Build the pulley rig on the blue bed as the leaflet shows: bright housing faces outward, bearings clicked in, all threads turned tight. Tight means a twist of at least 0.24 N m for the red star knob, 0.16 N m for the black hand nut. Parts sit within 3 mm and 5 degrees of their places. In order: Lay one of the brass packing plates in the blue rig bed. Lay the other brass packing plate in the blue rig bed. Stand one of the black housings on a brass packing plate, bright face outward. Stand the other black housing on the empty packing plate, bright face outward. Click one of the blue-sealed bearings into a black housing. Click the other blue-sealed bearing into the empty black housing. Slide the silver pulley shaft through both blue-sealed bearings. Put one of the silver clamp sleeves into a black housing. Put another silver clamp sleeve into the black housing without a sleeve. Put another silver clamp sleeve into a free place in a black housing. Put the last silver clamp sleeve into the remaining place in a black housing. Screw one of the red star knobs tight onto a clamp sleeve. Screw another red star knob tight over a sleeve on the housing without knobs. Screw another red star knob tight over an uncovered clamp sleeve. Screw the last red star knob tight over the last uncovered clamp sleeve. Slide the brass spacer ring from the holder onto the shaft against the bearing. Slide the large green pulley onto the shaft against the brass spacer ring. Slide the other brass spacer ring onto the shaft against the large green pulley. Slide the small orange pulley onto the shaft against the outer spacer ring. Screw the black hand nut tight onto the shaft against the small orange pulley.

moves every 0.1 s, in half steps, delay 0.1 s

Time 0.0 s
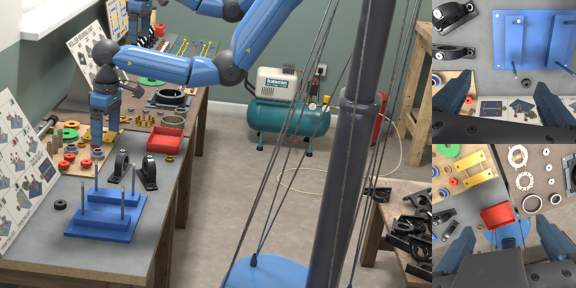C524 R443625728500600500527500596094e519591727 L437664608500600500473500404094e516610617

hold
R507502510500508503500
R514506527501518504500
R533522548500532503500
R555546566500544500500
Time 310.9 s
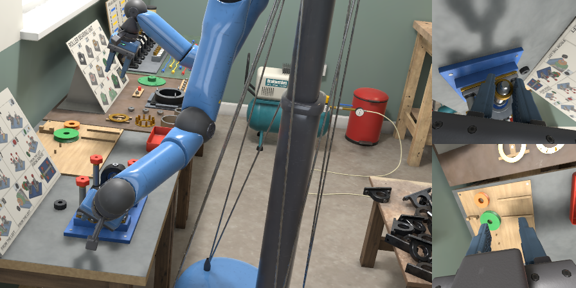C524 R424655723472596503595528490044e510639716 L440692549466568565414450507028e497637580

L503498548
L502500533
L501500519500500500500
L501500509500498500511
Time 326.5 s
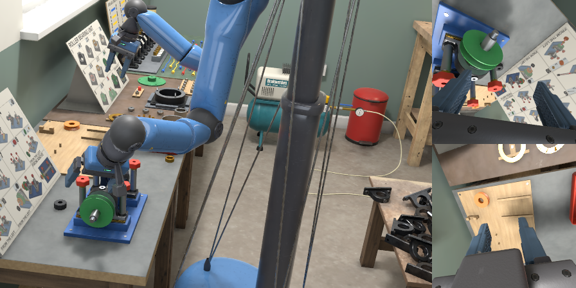C524 R424655723472596503595528489044e510639716 L436667553457580541413475457093e502642592

L488468630527462476500
L495478632528468474500
L502484635530472473460
L510490636532476469460
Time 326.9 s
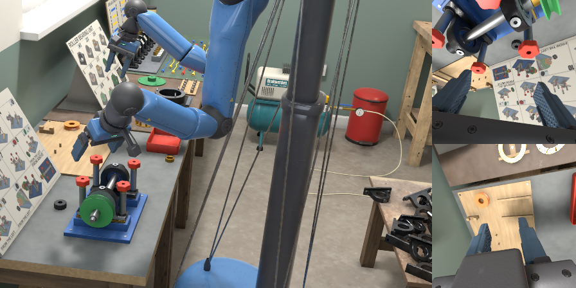C524 R424656723472596503595528489044e510639716 L434661582461581544427502432093e509644606

L517494639531480465460
L526498637528482460460
L535500636527484456468
L542504633525486452500
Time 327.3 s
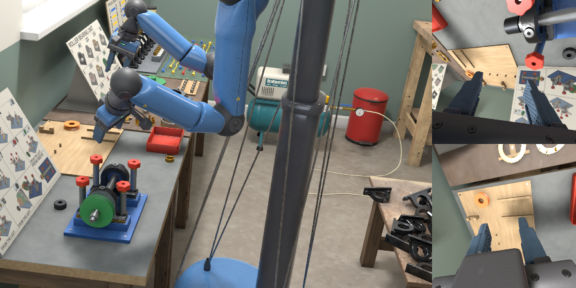C524 R424656723472596503595528489044e510639716 L439659611475580555445535424055e518644612

L548508631521486447500
L557512626516488444500
L565518623510490439500
L572526619502490434500
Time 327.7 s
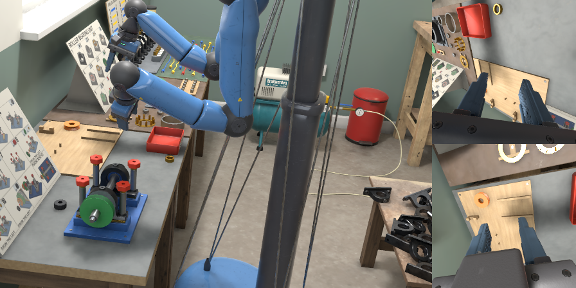C524 R424655723472596503595528490044e510639716 L450661639501577564474561426044e524643611

L576532611492490431500
L577544602483490429500
L578558594473492426500
L577574578461492427500
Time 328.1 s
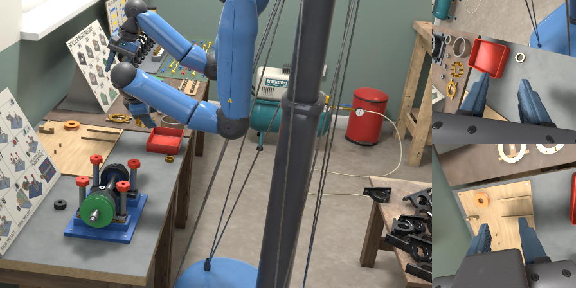C524 R424655723472596503595528489044e510639716 L466670663536574557513557419044e521643607

L569586561455492431500
L549594543456490443500
L530594528460488455500
L518574514470490470500
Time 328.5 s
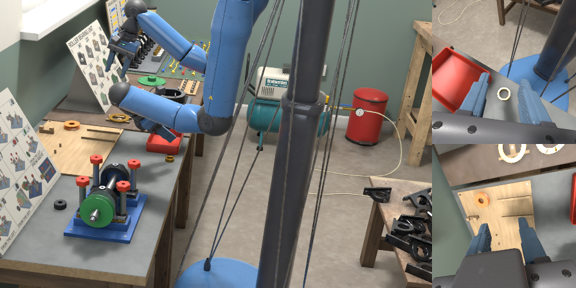C524 R424656723472596503595528489044e510639716 L478689675566565538538515409044e510644611

L508548504483492483500
L503524500
hold
hold
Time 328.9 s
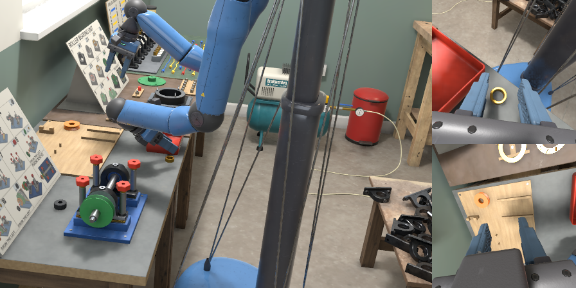C524 R424656723472596503595528490044e510639716 L480698676571561534543500410044e504643615

L500500500500500500500
hold
hold
L500508503
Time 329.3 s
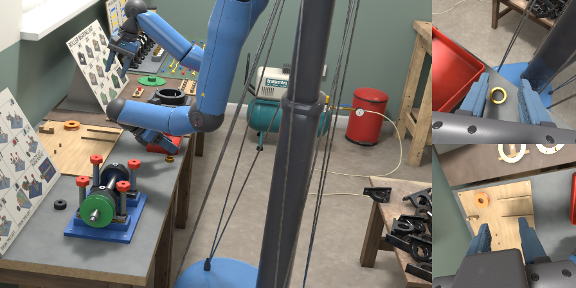C524 R424656723472596502595528489044e510639716 L480698676571561534543500410044e504643615

L499520506
L499534506
L500542503
L500534500
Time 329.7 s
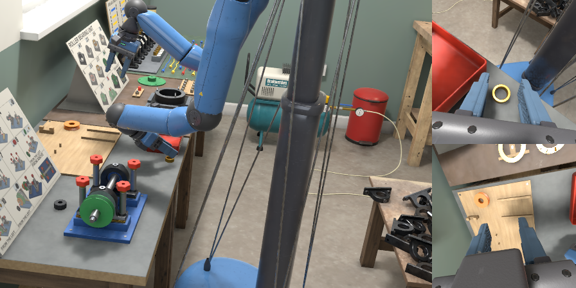C524 R424655723472596503595528489044e510639716 L480704677571561534543500410044e502643616

L500518500
L500508500
L500502500
hold
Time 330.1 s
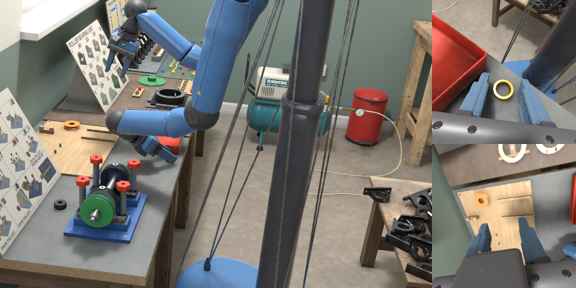C524 R424656723472596503595528489044e510639716 L480708677571561534543500410044e501643617

L500498500498500501460
L500500500498500501460
L500500500500500500460
hold
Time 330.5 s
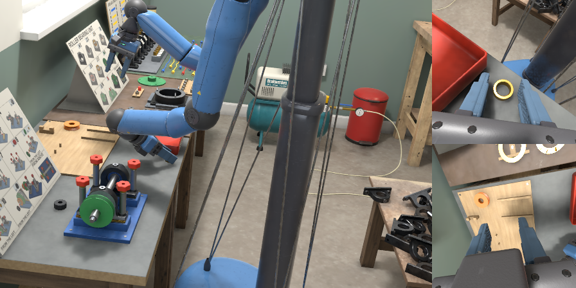C524 R424656723472596502595528489044e510639716 L480708677571562534543500410044e501643617

hold
L500498500500500500467
hold
hold
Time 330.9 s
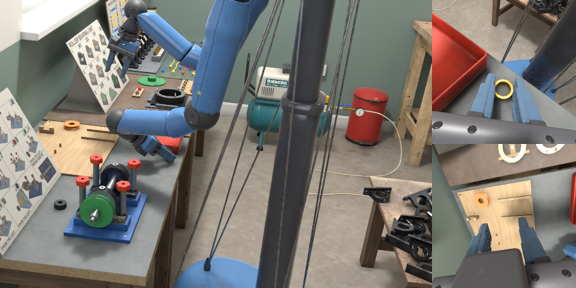C524 R424656723472596503595528489044e510639716 L480708677571562534543500410028e501643617

L500500500
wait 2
L500484500504502502500
L499466498508504507500
L497442490516508515500
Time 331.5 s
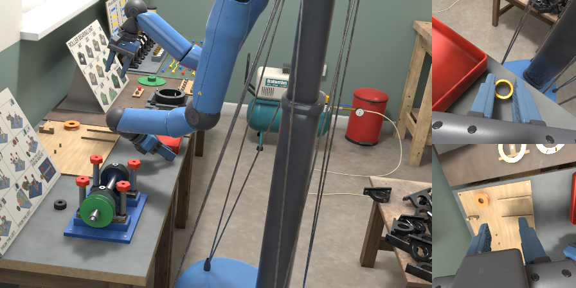C524 R424656723472596502595528489044e510639716 L479705677570562534542502409028e501643617

L494420482526512523500
L484406467535516534500
L470402452539516543500
L449408440542512554500
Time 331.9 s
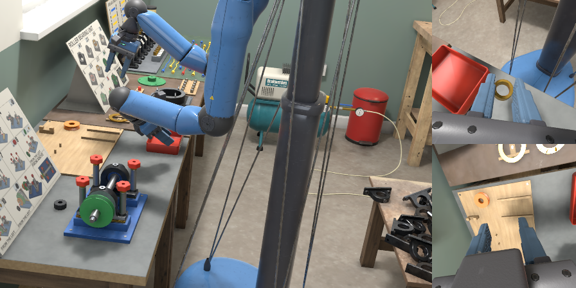C524 R424656723472596502595528489044e510639716 L476687672559568542530530409028e511644611

L432420433540510562500
L423436422533510565500
L421450412524508567500
L421464402515508565500
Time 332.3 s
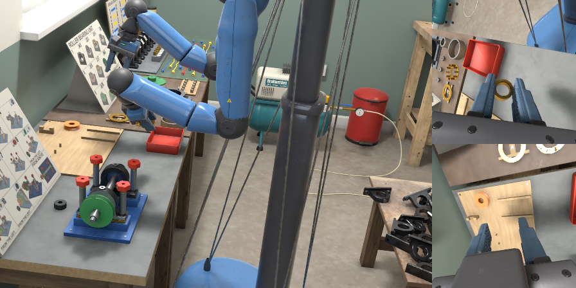C524 R424656723472596502595528489044e510639716 L461671656529575559500562421028e521644608

L423474395507510564500
L430480387499512560500
L437486383493514555500
L443494378488516551500
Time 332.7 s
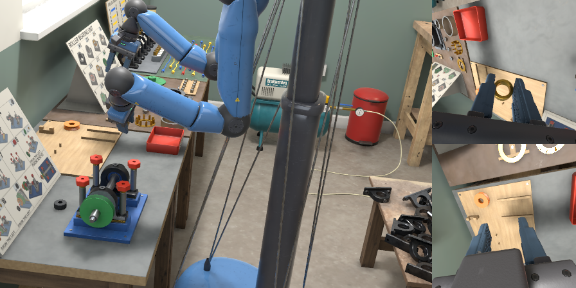C524 R424655723472596502595528489044e510639716 L445665632498578562465558426028e522643611

L450500373484516549500
L460504371480518544500
L469506369478520541500
L475510367477522536500
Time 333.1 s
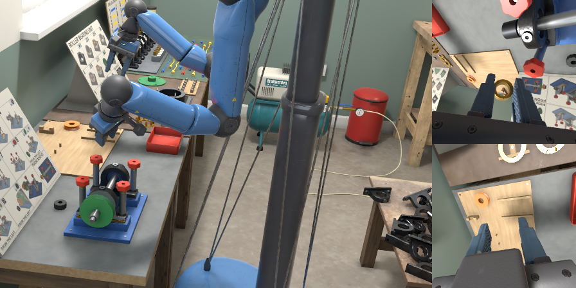C524 R424656723472596502595528489044e510639716 L435665605477580555439532428028e515644611

L482516367476524532500
L491520368477528529500
L496524369477532529500
L505530370480536527500
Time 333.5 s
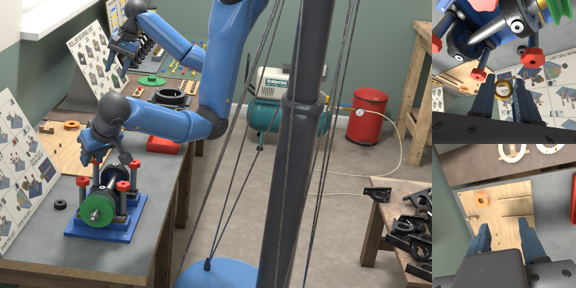C524 R424656723472596502595528489044e510639716 L432668576467582548421503439028e507643604

L511536376482540526500
L517542381486546528500
L523546392491550529500
L527548411498550528500
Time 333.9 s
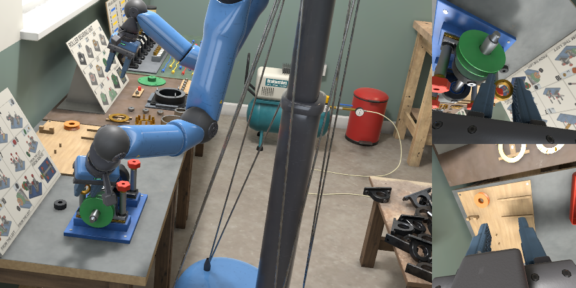C524 R424656723472596502595528489044e510639716 L435676550466579550407479469028e499641589

L525548432503548528500
L518548457502542530500
L509548479500534530500
L503536500498520524500
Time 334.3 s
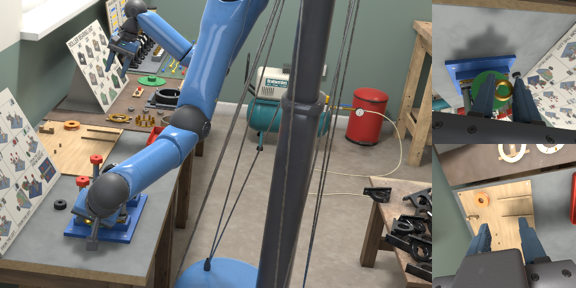C524 R424655723472596503595528490044e510639716 L439687537468570563409458500028e494634572

L499520513498508514500
L501510512498502507500
L501502504
L500500500500500500500
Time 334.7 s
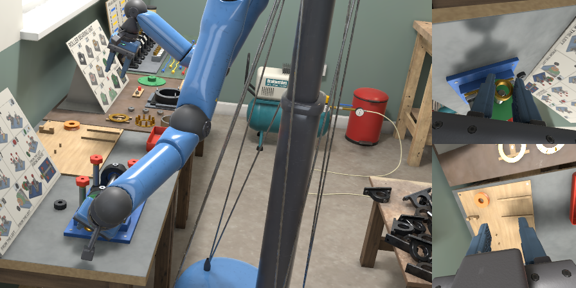C524 R424656723472596502595528489044e510639716 L439692539465568564414450507028e494633571

L500500500
hold
hold
L500498503
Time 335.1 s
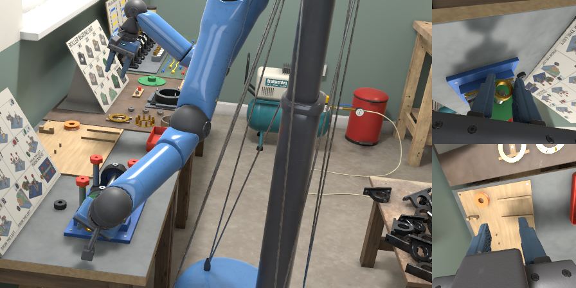C524 R424655723472596503595528490044e510639716 L439692539465568564414450507028e494633571

L500498507
L501500509
L500500510
L500498510
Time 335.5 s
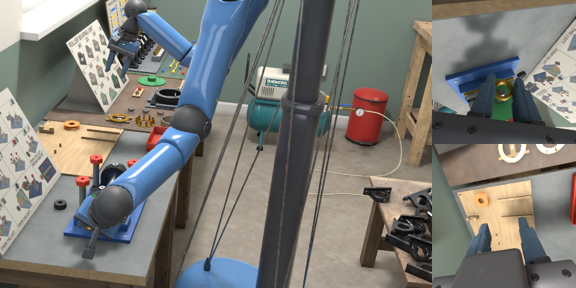C524 R424656723472596503595528489044e510639716 L439692540465568564414450507028e494634572

L501498512
L501498512
L501500512
L503500510
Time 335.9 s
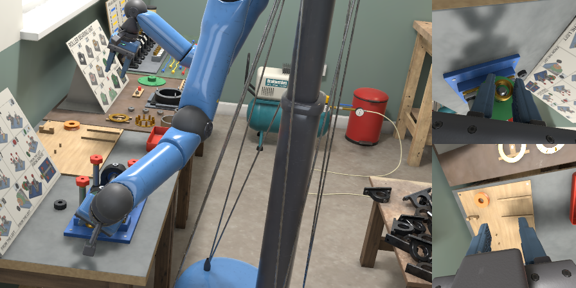C524 R424656723472596503595528489044e510639716 L439692543465568564414450507028e495635574

L503500510
L500498510
L500498510
L500500507
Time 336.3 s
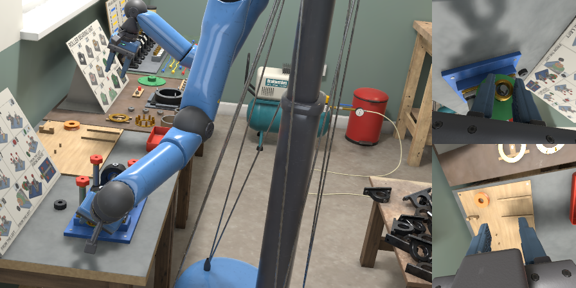C524 R424656723472596503595528489044e510639716 L439692545465568564414450507028e496636577

hold
hold
hold
L503498510
L504498522
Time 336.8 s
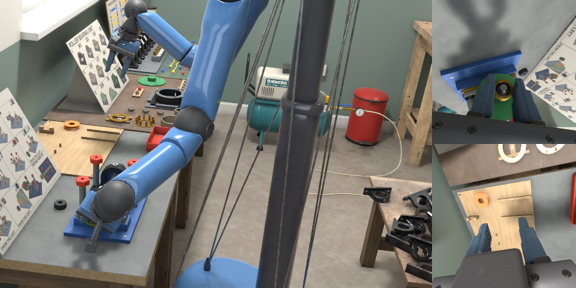C524 R424656723472596503595528489044e510639716 L439692546465568564414450507028e496636577

L503498525
L502498523
L502498516
L503498510500502500511
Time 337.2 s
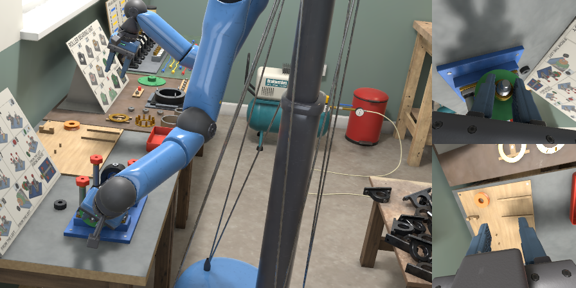C524 R424656723472596503595528489044e510639716 L440692550465568564414450507028e498638582

hold
hold
hold
hold
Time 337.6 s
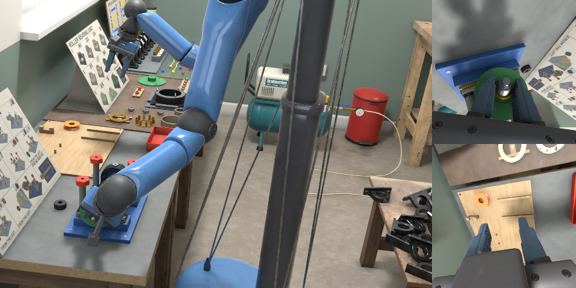C524 R424655723472596503595528490044e510639716 L440692552466568564414450507033e498639583

L500500500
hold
hold
hold
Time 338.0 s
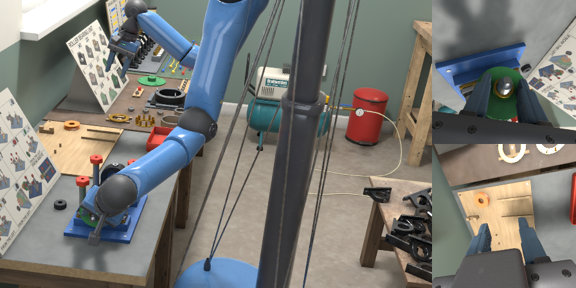C524 R424656723472596502595528489044e510639716 L440692552466568565414450507039e498639583

hold
R509482516501506502500 L506490491
R520468537501512504500 L509476481498500501500
R540466572501522504500 L502448466487500512500
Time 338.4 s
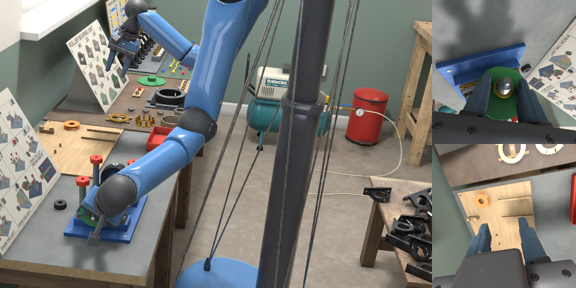C524 R425654724472596503595528488044e510639716 L440691551466568565414450507039e498639582

R560472602502528506500 L492426466476502525500
R569482618503532508500 L480424517476510528500
R568492617501530509500 L473434574482518526500
R549508588502524506500 L474450610485522521500
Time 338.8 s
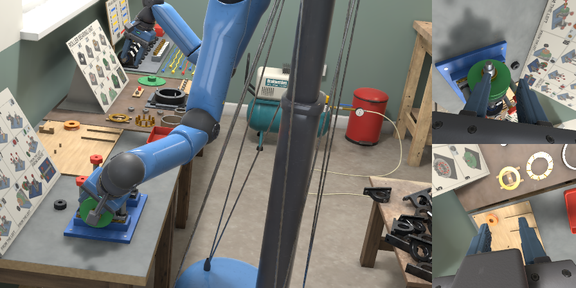C524 R436648744468594510589533470044e516640721 L439677547457571556422440518039e500640586

R529520553504516505500 L480466626489526515500
R512514523502508503500 L483478629491530514500
R504504505 L481484627489530515500
L475488625487528519500
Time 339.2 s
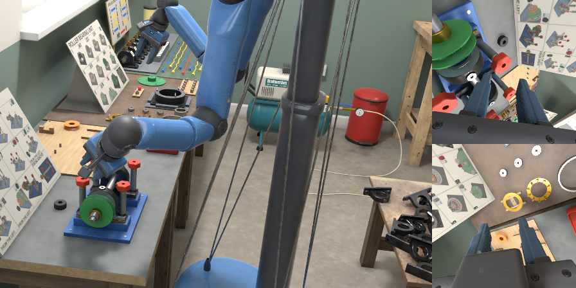C524 R444650758466593515583537459044e524642721 L434669573459572556436433538039e507643601

L466490626485526521500
L461492627484524522500
L460496625482522523531
L459498624482522523500
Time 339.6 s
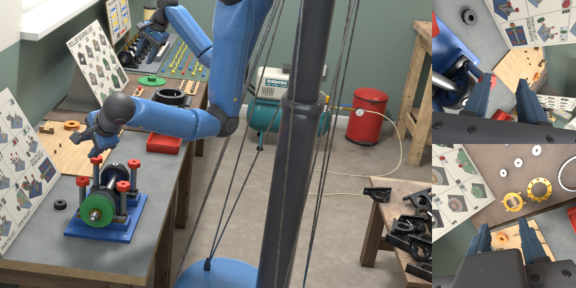C524 R444650758466593516583538459044e524642721 L427667601459573555456431558039e515644611

L458500622481522521500
L458500622481522521500
L459502624481524521500
L459504624481524521500
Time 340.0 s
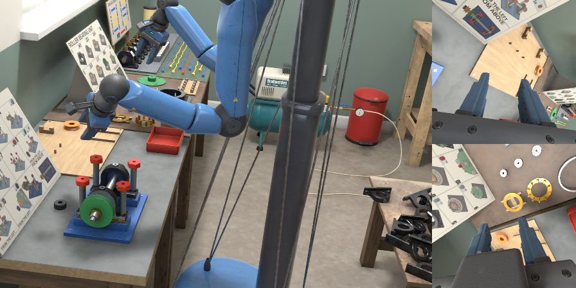C524 R444650758466593516583538459044e524642721 L418666628456574551478436573051e519644611

L458506622481524521500
L459510624480524520500
L459510624478524521500
L459512624478524521500
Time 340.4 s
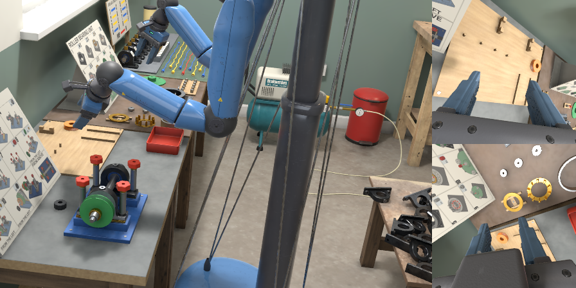C524 R444650758466593516583538459044e524642721 L409668654454575548501447585070e511644610

L459514624479524518500
L459516624479524518500
L460518621479524518500
L460522621479524518500
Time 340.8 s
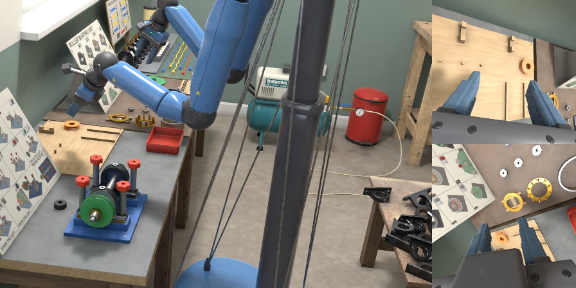C524 R444650758466593516583538459044e524642721 L399671681451576544524463590070e497642618

L460526621477524516500
L463530616477524516500
L466536609479522515500
L473546589481520514500
